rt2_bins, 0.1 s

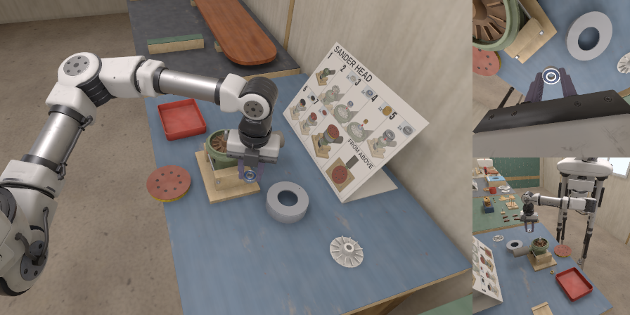R 643 -273 948, 0 1 -100, 26 -97 -1, 32. Base. Camera 184 -419 1512, 64 26 -73, 40 -92 3

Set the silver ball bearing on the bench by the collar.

0 128 128 110 128 128 128 252 128 128 128
